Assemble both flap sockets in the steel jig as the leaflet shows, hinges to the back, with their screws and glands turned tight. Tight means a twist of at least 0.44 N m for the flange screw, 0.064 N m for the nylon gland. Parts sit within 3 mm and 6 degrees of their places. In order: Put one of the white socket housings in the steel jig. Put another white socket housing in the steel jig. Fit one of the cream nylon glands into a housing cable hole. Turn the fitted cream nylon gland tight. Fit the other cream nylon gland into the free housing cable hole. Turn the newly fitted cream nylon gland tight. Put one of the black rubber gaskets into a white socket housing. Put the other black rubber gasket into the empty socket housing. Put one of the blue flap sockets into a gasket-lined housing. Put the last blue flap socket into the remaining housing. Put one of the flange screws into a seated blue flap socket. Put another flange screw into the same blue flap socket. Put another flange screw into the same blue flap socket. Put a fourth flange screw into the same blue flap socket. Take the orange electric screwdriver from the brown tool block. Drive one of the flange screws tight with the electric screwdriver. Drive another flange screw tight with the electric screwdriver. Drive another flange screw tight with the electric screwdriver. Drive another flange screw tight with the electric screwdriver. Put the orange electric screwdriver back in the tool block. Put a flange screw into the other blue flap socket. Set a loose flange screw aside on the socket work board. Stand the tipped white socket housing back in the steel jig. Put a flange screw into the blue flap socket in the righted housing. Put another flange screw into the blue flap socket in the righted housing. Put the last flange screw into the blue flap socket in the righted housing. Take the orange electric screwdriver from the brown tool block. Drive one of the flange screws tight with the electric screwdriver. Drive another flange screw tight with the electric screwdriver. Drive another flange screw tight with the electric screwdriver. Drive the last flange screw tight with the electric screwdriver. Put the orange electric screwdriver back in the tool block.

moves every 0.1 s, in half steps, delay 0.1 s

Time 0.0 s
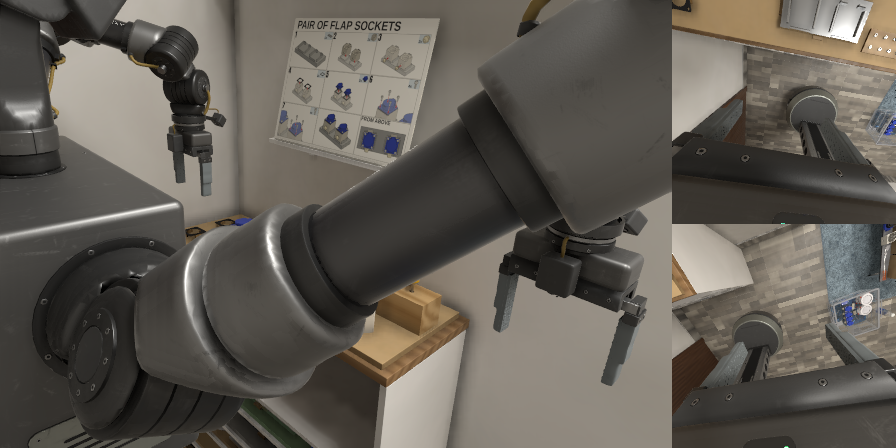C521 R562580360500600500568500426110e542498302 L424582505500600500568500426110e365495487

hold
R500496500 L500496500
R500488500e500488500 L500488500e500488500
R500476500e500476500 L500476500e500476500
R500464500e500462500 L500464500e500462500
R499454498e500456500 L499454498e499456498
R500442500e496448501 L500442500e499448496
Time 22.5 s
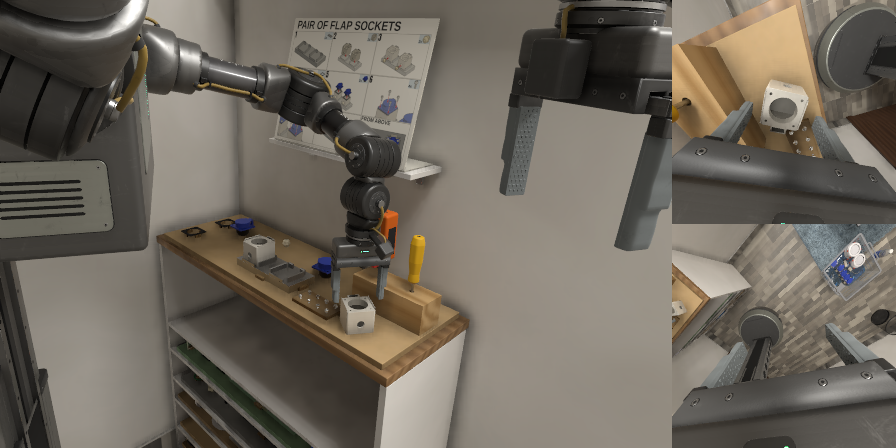C521 R544532335500600500532500405110e501450290 L517629467500600500403500478084e483533509

L501540502
L500526500
L498516501500502500460
L500508500500502500460
L500502500500500500460
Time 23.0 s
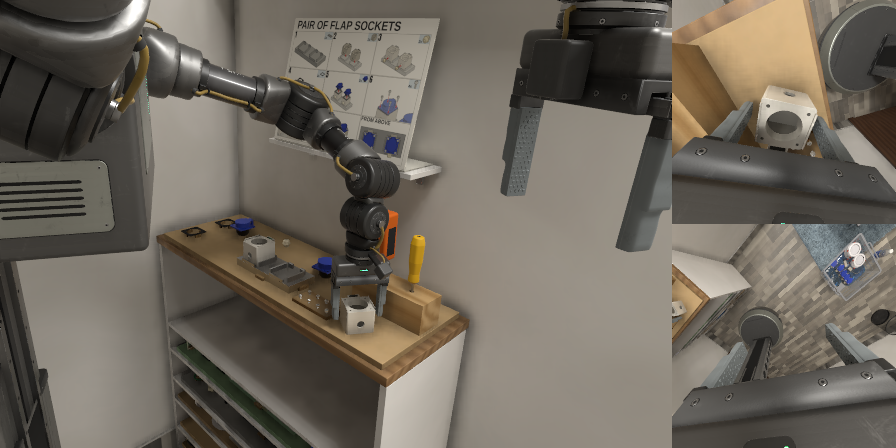C521 R544532335500600500532500405110e501450290 L517636467500600500402500478084e483537507

L500500500500500500460
L500500500500500500460
L500500500500500500490
L500498500500500500490
L500492500500500500490
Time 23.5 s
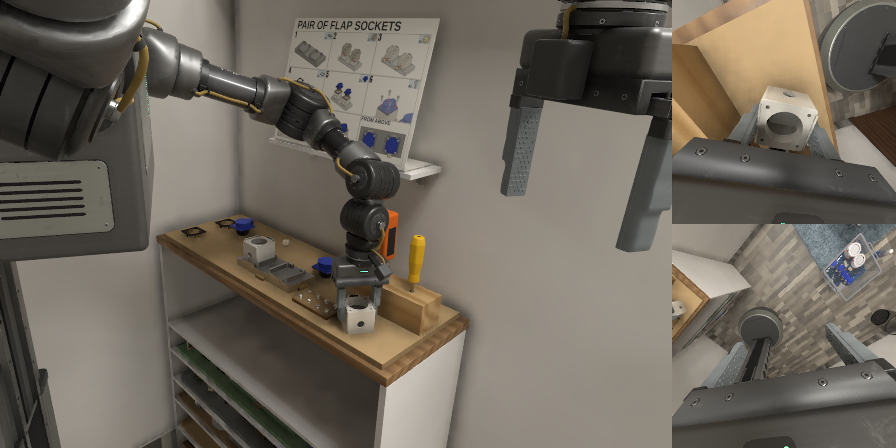C521 R544532335500600500532500405110e501450290 L517637467500600500402500478060e483537507

L497480502500504500500
L482460520500522500500
L461444542500544500500
L435450568500554500500
L415466587500554500500e437456594
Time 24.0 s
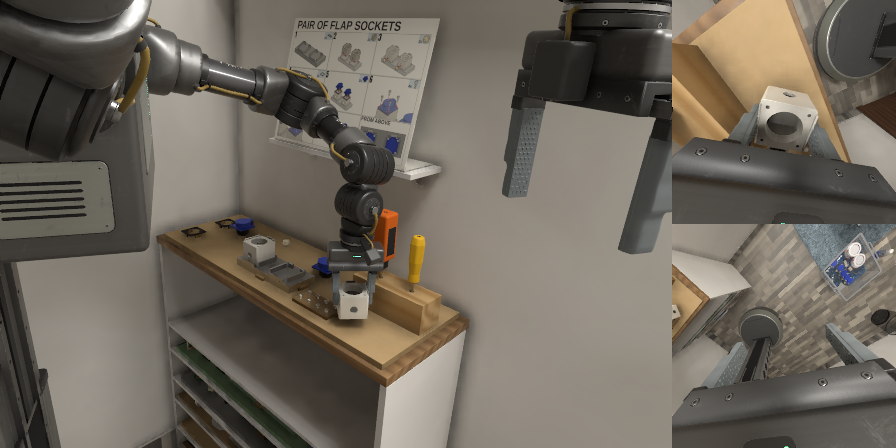C521 R544532335500600500532500405110e501450290 L513629472500600500400500497060e481532512

L406482599500548500500e420464598
L406484599498544501500e413470591
L406484599498542501500e402474587
L406484599501544502500e396472581
L406486599501550502500e392476572
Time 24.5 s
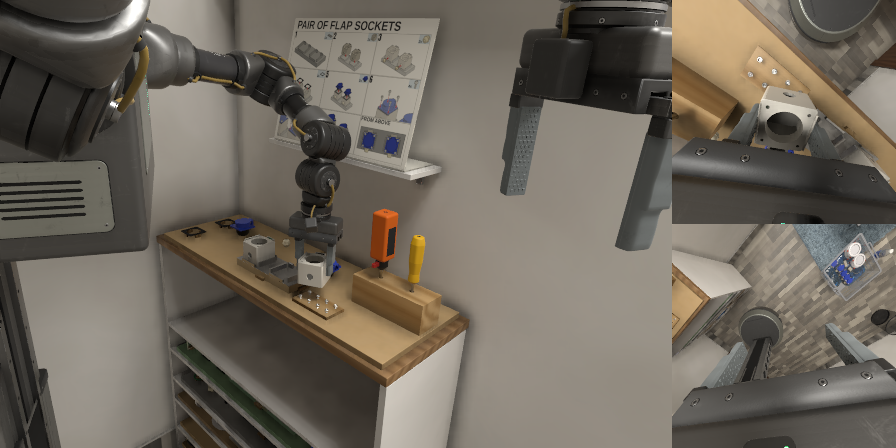C521 R544532335500600500532500405110e501450290 L491624495500600500406500535060e462523535

L410494591500554500500e390478563
L434514569500550500500
L462534539500540500500
L486530515501526502500
L498514504
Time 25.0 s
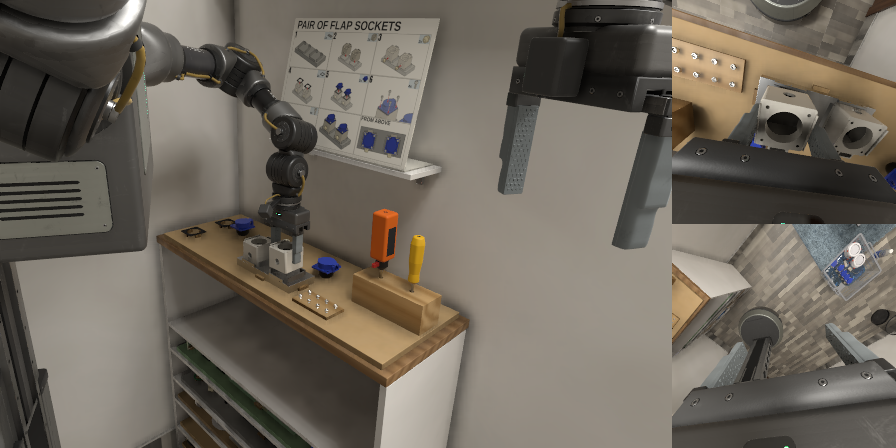C521 R543532336500600500532500405110e501450290 L475627512500600500427500568060e441521548

hold
hold
hold
hold
hold
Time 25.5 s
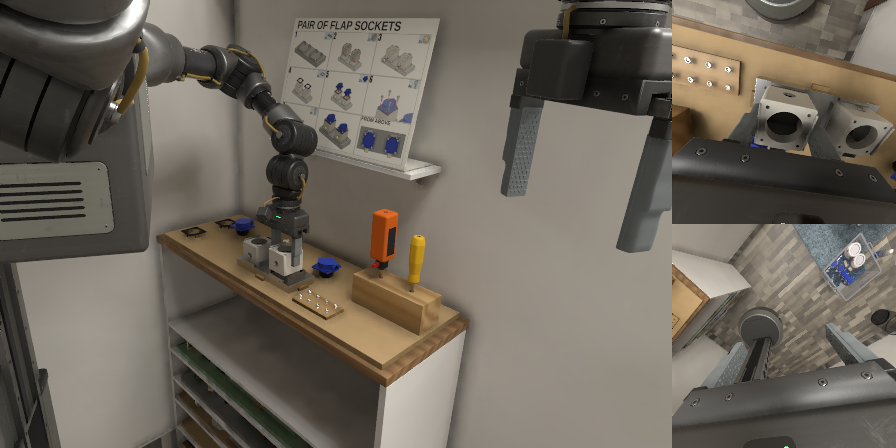C521 R544532335500600500532500405110e501450291 L475627512500600500428500570060e441521548

L501502502
L502502503
L502506503
L501508502
L501510502
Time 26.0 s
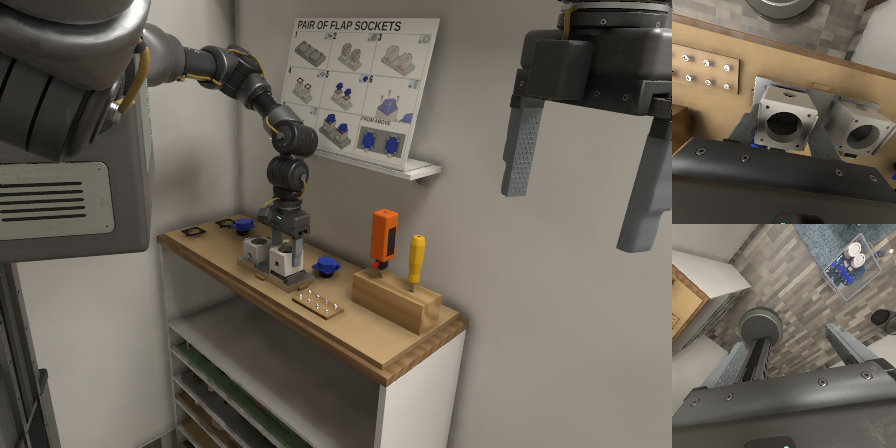C521 R544532335500600500532500405110e501450291 L475628513500600500428500570060e441522548

L502508503
L502506503
L501508502
L500510500500500500500
L500510500
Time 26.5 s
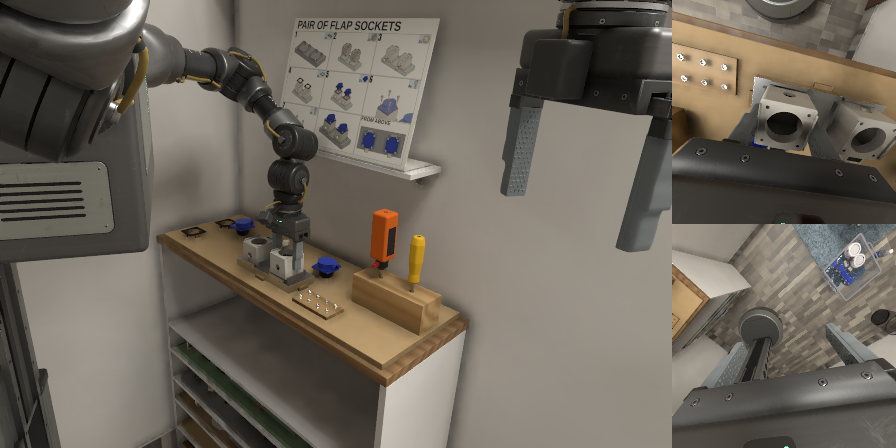C521 R544532335500600500532500405110e501450291 L476630513500600500429500570060e441523548

L500508500
hold
hold
L500500500500500500515
hold
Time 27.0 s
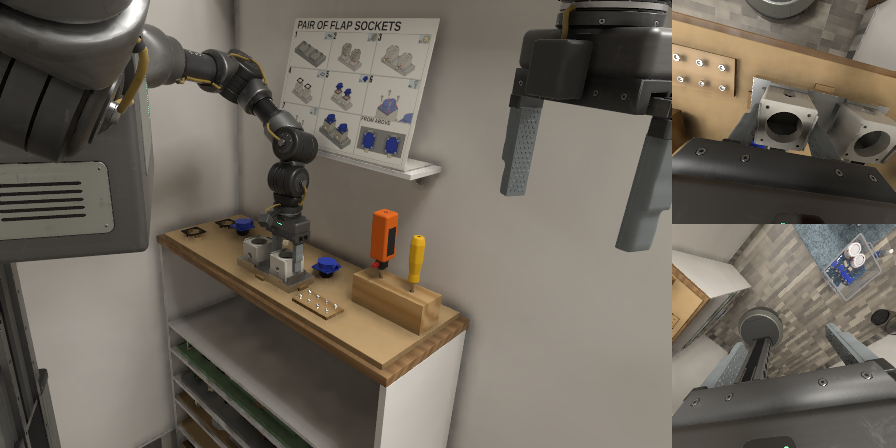C521 R544532335500600500532500405110e501450291 L476632513500600500429500570062e442524547

hold
hold
hold
L500490500
L500478500
L500462500
